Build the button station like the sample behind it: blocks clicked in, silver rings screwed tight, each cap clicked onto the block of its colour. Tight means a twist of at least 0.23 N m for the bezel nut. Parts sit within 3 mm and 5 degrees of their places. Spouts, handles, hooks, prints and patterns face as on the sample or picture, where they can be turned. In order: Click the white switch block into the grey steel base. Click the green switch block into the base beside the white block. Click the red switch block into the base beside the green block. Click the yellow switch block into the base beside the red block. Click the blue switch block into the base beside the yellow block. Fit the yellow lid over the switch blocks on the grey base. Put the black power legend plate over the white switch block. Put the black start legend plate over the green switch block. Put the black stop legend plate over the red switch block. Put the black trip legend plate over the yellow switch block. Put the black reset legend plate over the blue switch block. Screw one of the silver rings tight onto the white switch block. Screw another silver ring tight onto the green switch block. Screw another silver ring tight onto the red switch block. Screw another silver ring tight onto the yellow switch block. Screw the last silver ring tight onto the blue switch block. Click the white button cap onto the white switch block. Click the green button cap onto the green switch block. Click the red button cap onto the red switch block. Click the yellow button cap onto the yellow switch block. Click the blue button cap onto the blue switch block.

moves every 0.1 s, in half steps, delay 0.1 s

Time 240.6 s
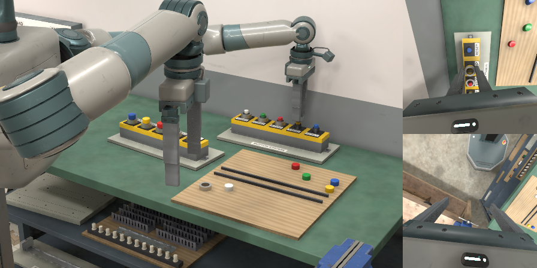C522 R493631524500600500525500597128e448578453 L573683720500600500456500410032e488625727

L496526498
L496524498
L498520500498500500500
L498516500
hold
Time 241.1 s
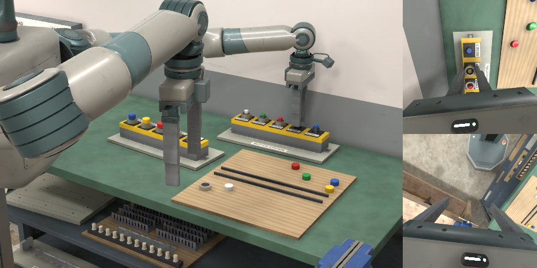C522 R493631524500600500525500597128e448578453 L573688720500600500456500410032e488627727

hold
L496498498
hold
hold
L496498498500544500500
L496498498500588500500
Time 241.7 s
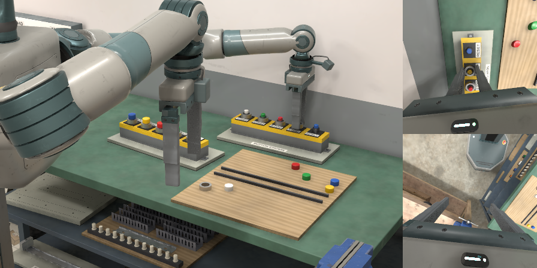C522 R493631524500600500525500597128e448578453 L573689720500600500452500412032e488628727

L496498498500622500500e509496495
L496498498500632500500
L498498498500634500500
L498498498500636500500
L498498498500636500500e509492495
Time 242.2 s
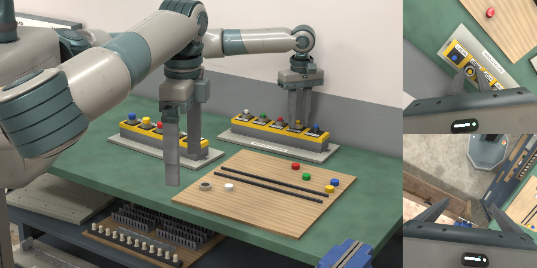C522 R493631524500600500525500597128e448578453 L573689720500600500403500475032e488627727

L498498498500636500500
L498498498500636500500
L498498498500638500500
L498498498500638500500
L498498498500638500500
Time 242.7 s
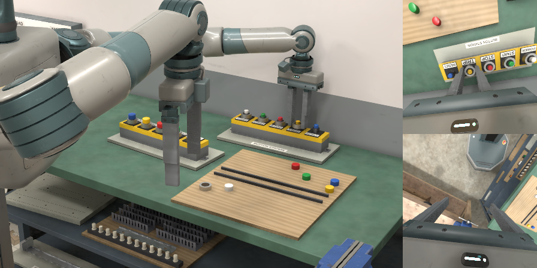C522 R493631524500600500525500597128e448578453 L573689720500600500425500566032e488626727

L498498498500636500500
L500498498500636500500e507496495
L500498498500636500500
L500498498500636500500
L500498498500636500500
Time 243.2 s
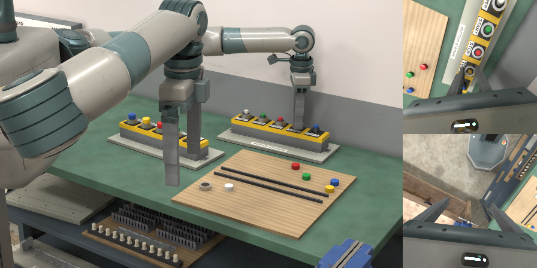C522 R493631524500600500525500597128e448578453 L573689721500600500514500599032e488625728

L500498496500638500500e502494496
L500498496500638500500
L500498496500638500500
L498498496500636500500
L498498496500630500500
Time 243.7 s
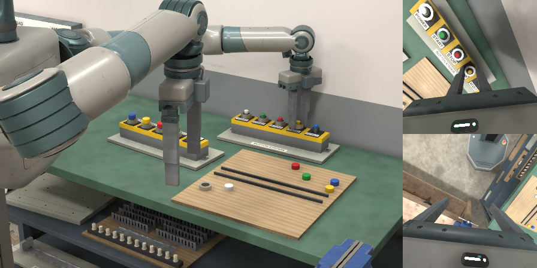C522 R493631524500600500525500597128e448578453 L573689721500600500594500535032e487624728

L498498496500592500500
L498498496500552500500
hold
hold
hold
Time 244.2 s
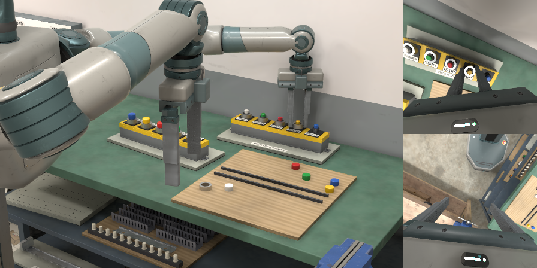C522 R493631524500600500525500597128e448578453 L573689721500600500600500494032e487624728

hold
L498496498
hold
hold
hold
L498496498500500500500
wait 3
L498496498500500500510
L498496498500500500507
hold
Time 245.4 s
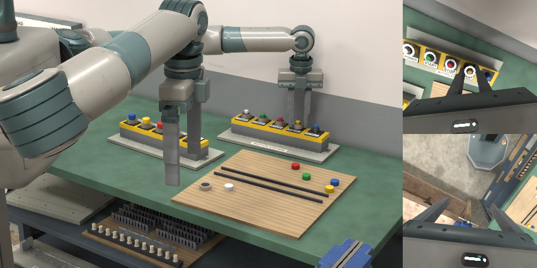C522 R493631524500600500525500597128e448578453 L573689721500600500600500493041e487624728

L496498500
L496498500500488500500
L496498498500450500500
L498498496500408500500
L498498496500378500500
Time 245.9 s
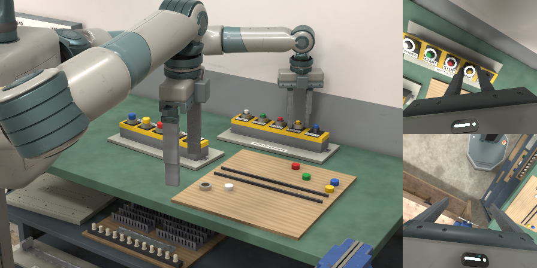C522 R493631524500600500525500597128e448578453 L573689720500600500599500516039e487625728

L496498498500366500500
L496498498500362500500e507500495
L496496498500360500500
L498496500500360500500
L498496500500362500500
